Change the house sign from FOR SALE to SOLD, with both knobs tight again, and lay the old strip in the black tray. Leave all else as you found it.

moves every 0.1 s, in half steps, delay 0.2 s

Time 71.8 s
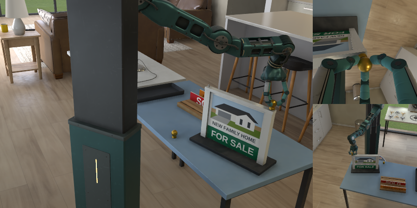C525 R623648575512596474537472412025t500479651i518510651m482510651e558581567

R496498496500394500500
R498498496500394500500
R498500496499394501500
R500500497499394501500
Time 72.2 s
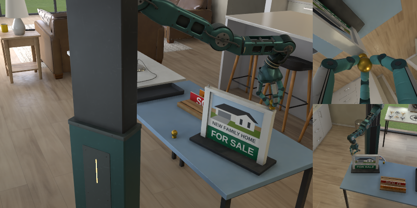C525 R623647574526596490589472463025t500480651i518510651m482510651e559580567

R500500497500402500500
R497498497500436500500
hold
Rt500519491i479487487m521487487
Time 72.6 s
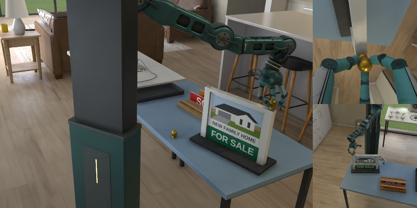C525 R623647574527596509591472531025t500480651i518510651m482510651e559579567

Rt500514493i484490491m516490491
R500498500i484490491m516490491
R500486500504500504500i484490491m516490491
R501474499510502510500t500515493i483489491m517489491
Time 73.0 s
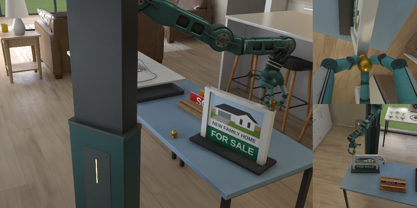C525 R623647574526596510589472535025t500479651i518510651m482511651e559579567

R500474497507516510500
R500482497502532507500t500517492i481488489m519488489
R500492494500550506500i481488489m519488489
R500494489500562506500t500519491i479487487m521487487
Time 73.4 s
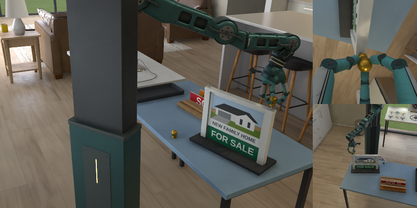C525 R623643574522597512593476526025t500479651i518510651m482511651e563570566

R498498482500566506500t500521490i477485485m524485485
R501502476502566504500t500521489i475485484m525485484
R501506470504568504500i476485484m524485484
R499508463506568503500i476485485m524485485
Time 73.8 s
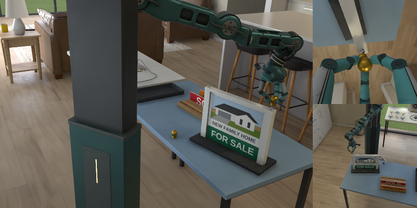C525 R623642571521598503596479484025t500480651i518510651m482510651e563569563

R496514458507568501500i477485485m523485485
R493520452508568500500
R487532441508566497500
R480544431510562493500t500520490i477485486m523485486
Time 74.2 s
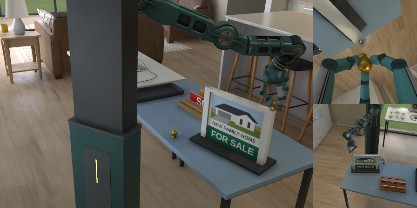C525 R623645563519598497577483439025t500480651i518510651m482510651e559581555

R468560429510546487500i477485486m523485486
R457572435507526484500i477485486m523485486
R445582451504502484500i477485486m523485486
R437584471501484484500i477485486m523485486
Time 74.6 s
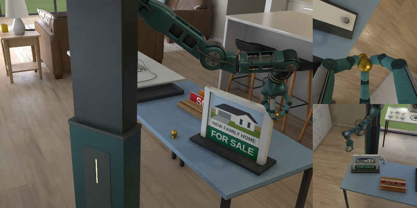C525 R618655549524597495547484413025t500480651i518510651m482510651e545599547

R432584493500472486500i478485486m523486486
R431584509498466487500t500517491i481487488m520487488
R431580523495464490500t500513494i485490492m515490492
R429578535494464495500i485490492m515490492
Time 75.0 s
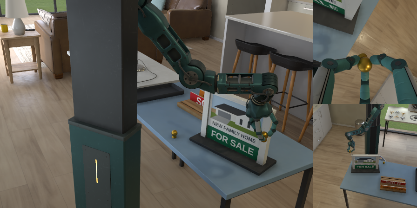C525 R604673544535594500555480419025t500480651i518510651m482510651e529613547

R429574546493468499500t500514494i485489492m515489492
R432570551492474500500i485489491m516489491
R435566557490482502500i485489491m515489491
R437564561487488505500i485489492m515489492
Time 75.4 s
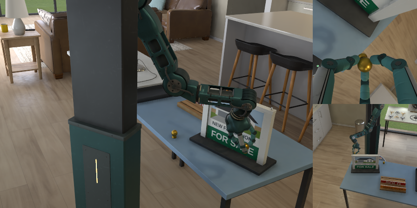C525 R590689552537593505572474436025t500479652i518510651m482511651e516621552

R438562565485500508500i485489492m515490492
R442564567482512513500t500515493i484489491m516489491
R454558558479526516500t500517492i482487489m518487489
R467554546479534519500t500518491i480486487m521486487
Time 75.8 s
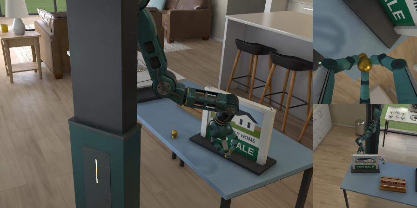C525 R576703565533594497576471442025t500479652i518510651m482511651e508624559

R482552527486526515500t500519490i479485486m522486486
R495550511495514509500i479485486m521486486
R499540501i479485486m521486486
R500526500t500520490i478485486m522485486
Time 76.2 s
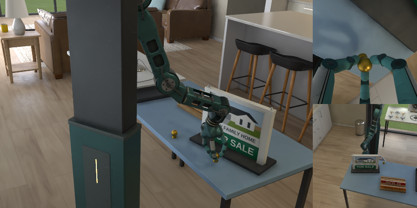C525 R570715573520596480568471432025t500479651i518510651m482511651e516621564

R499512499i477485485m523485485
Rt500518491i480486487m520486488
Rt500515493i484488491m516488491
R500500500500500500500t500514494i485489492m515489492
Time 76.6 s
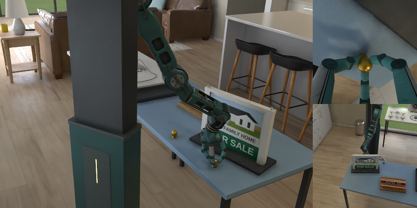C525 R570720573519596480567472431025t500480651i518510651m482510651e520619565

Ri485489492m515489492
Ri485489491m515489491
R500502500t500511495i489491494m512491494
Rt500504498i496497498m504497498
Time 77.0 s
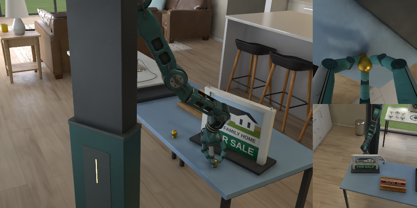C525 R570720573519596480567472431025t500479652i518510651m482511651e519619565

Rt500499500i501500500m499500500
Rt500499500
Rt500498500i501501500m499501500
R500500500t500498500i502501500m498501500
Rt500493500i505503500m495503500
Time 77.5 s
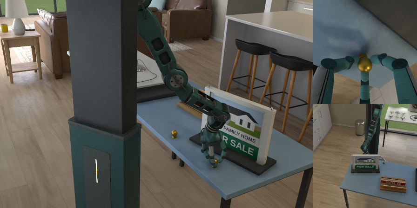C525 R570720573519596480567472431029t500478652i520511651m480512651e520619565

Rt500488501i511506501m489506501
Rt500484501i515508501m485509501
Rt500482500i517510501m483510501
Rt500486500
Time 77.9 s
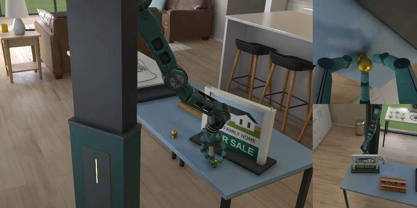C525 R570720573519596480567472431045t500468652i526515652m473515652e520619565

Ri508505500
hold
Rt500498500
Rt500498500
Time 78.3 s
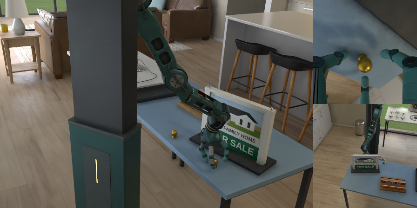C525 R570720573519596480567472431077t500453652i541523652m459524652e520619565

hold
R500498500
R500482500
R500462500500502500500
R497436500503514500500
R497414500506528500500
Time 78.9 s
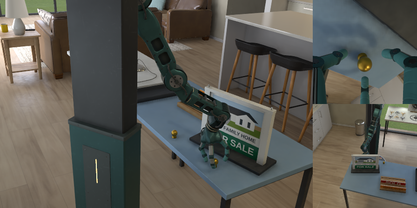C525 R570718573519596480567472431080t500451652i542524652m459524652e516621564

R496400499507542501500
R497394500509552503500
R499392504511556503500
R502394507511552503500
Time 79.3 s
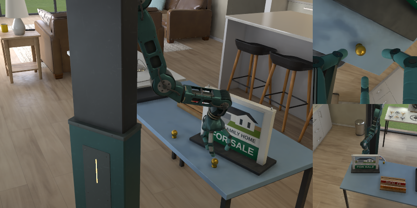C525 R569699573514597480550476417080t500451652i542524652m459524652e505625562

R506394511510550501500
R509392517510548501500
R513394524510544501500
R521396528510542501500
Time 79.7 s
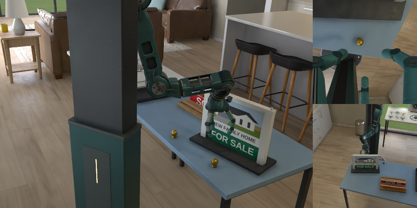C525 R570677575507598484515483403080t500451652i542524652m459524652e504625561

R528400535508542500500
R532406542508540500500
R540414548508540500500
R547422555508542500500
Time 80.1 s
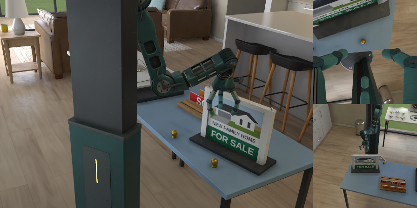C525 R574655582503599489485490402080t500451652i542524652m459524652e512623563

R554436562508544500500
R560454568508548500500
R558484566508552500500
R554512559507552498500
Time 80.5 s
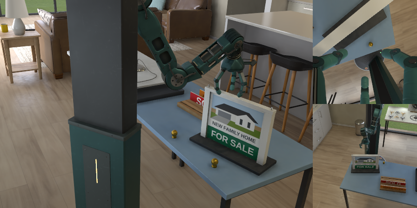C525 R585640594501600495455496411080t500451652i542524652m459524652e524616569

R536530537504538498500
R516534518504524498500t500501500
R503524503501512499500
R499510499
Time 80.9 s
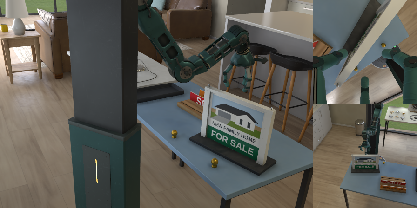C525 R595642604500600499429499429080t500451652i542524652m459524652e526614574

hold
hold
R501512499
R500524497
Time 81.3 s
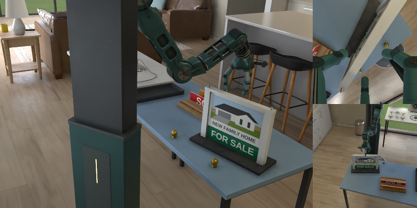C525 R595644605500600499427500432079t500452652i542524652m459524652e525615574

R500538497
R500544497501500499500
R499542499
R500530500
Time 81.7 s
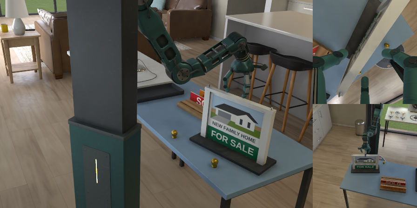C525 R595650604500600499427500432079t500452652i542524652m459524652e523616573

R501514501
hold
hold
hold
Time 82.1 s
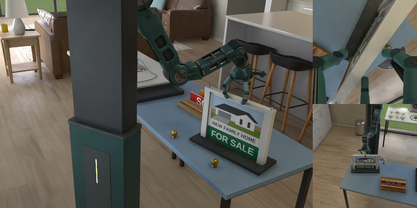C525 R595655604500600500427500432079t500452652i542524652m459524652e522617572

Rt500522500i489493500m511494500
Rt500522501
Rt500522500
hold
Rt500505499
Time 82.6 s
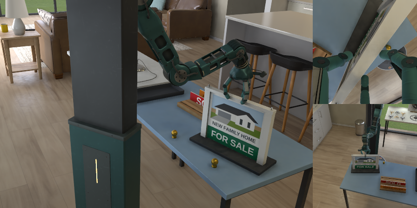C525 R595655604500600500427500432054t500471653i533519653m467519653e522617572

Rt500505499i498499500m502499500
Rt500507498i497498500m503498500
Rt500509498
Rt500510496i496497499m504497499
Rt500511496i495497499m505497499
Rt500511495i494497498m506497498
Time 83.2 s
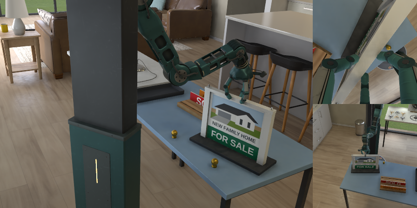C525 R595655604500600500427500432046t500478653i531518653m469518653e522617572

hold
R499498501
R499486501
R500472500
R500460500
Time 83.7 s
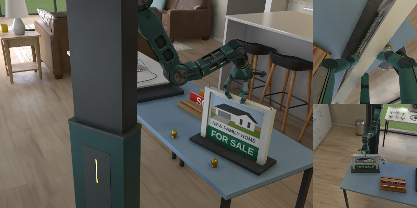C525 R595654604500600500427500432046t500478653i531518653m469518653e522617572

R496454496
R478466485
R455484469500504500500
R431506454
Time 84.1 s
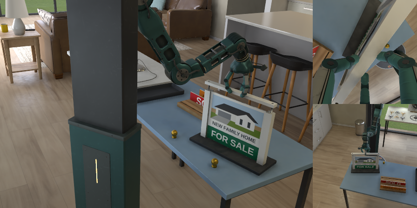C525 R593646603501600500427501432046t500478653i531518653m469518653e523616572

R415520444501504501500
R411532440501504501500
R412540442501504501500
R416550443499504501500
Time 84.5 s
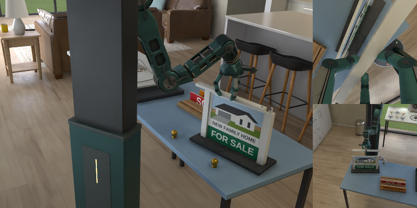C525 R577650592501600501425501434046t500478653i531518653m469518653e507624565

R419560446499504501500
R425568448499504501500
R432574452500504503500
R441580458500506500500
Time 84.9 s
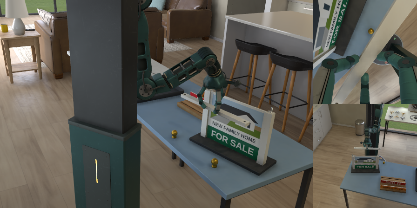C525 R559662581500600501423501436046t500478653i531518653m469518653e485628559

R451582465499508499500
R467568477497508500500
R481548488497506500500
R494524495
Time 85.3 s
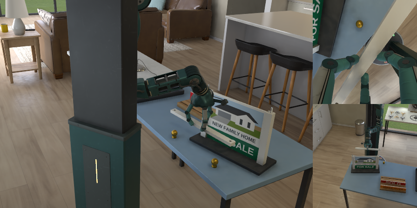C525 R549678574500600501420500440046t500478653i531518653m469518653e469627558

hold
hold
hold
R500500500
hold
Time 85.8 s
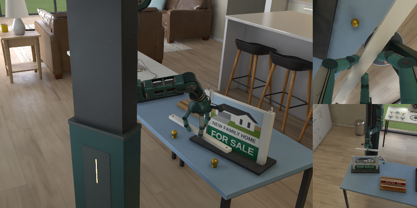C525 R548681573500600500419500441046t500478653i531518653m469518653e468627558

B500500503
B500500512
B500500525
R499498501 B500500538
B500500550
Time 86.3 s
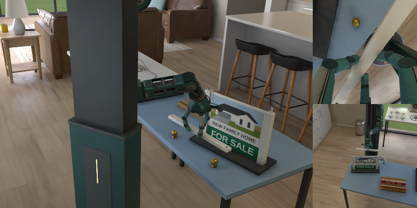C525 R547681575500600500421500439046t500478653i531518653m469518653e467627558

B500500560
R499500501 B500500568
B500500574
B500500577
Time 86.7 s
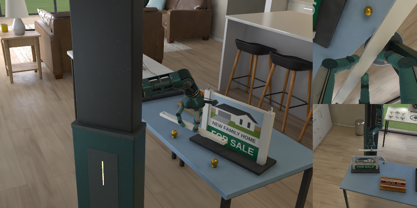C525 R540681588500600500432500426046t500478653i531518653m469518653e464627556

B500500578
B500500578
B500500575
B500500569
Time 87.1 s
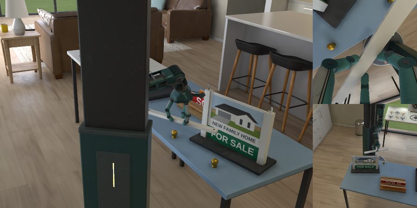C525 R528681602500600500451500413046t500478653i531518653m469518653e461627554

B500500560
B500500550
B500500539
B500500528
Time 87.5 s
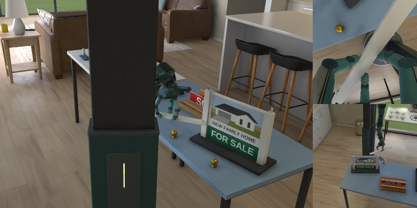C525 R516681611501600500468500405046t500478653i531518653m469518653e459627552

B501500514
R503500500 B504500504
R503500500 B511500499
B522500499
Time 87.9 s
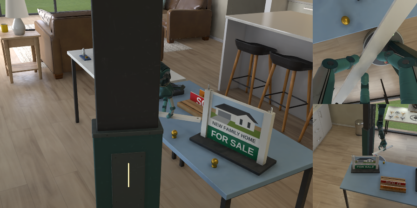C525 R512681613501600500473500404046t500478653i531518653m469518653e458627552

R499500504 B534500500
B544500500
B552500501
B559500501
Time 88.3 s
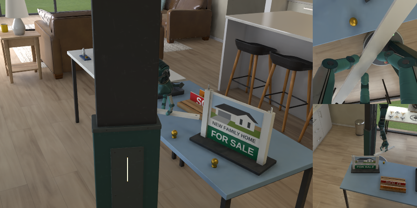C525 R510681625500600500473500404046t500478653i531518653m469518653e456627565

B564500501
B567500500
B568500500
B567500500
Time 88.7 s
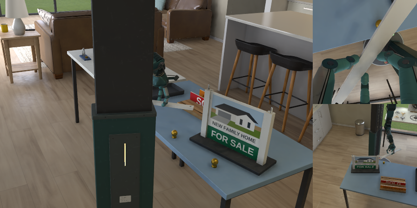C525 R506681652500600500473500404046t500478653i531518653m469518653e452627591

B565500500
B561500500
B554500500
B545500500
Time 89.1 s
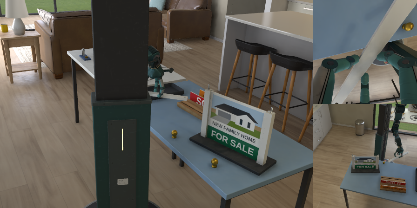C525 R501681680501600500473500404046t500478653i531518653m469518653e447627618

B535500500
B525500500
B514500500
B506500497
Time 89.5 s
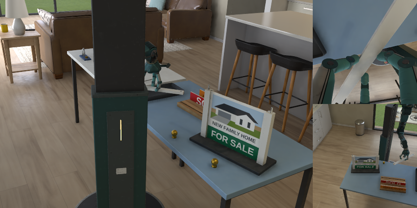C525 R498682696501600500473500404046t500478653i531518653m469518653e445627634

B507500486
B515500470
R501500501 B524499453
R500502508500502500500 B531498441
